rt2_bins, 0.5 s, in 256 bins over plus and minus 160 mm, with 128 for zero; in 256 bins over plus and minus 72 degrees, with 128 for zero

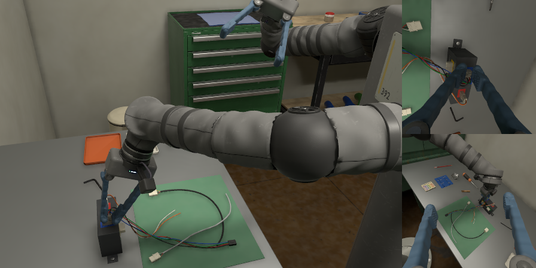R 411 -111 437, 49 72 -50, 87 -34 37, 124. L 735 73 104, 40 12 -91, 88 22 42, 10. Camera 563 647 661, -5 -86 -51, -100 5 1

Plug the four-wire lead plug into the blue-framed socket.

0 128 128 128 128 128 128 0 129 128 142 127 128 128 185
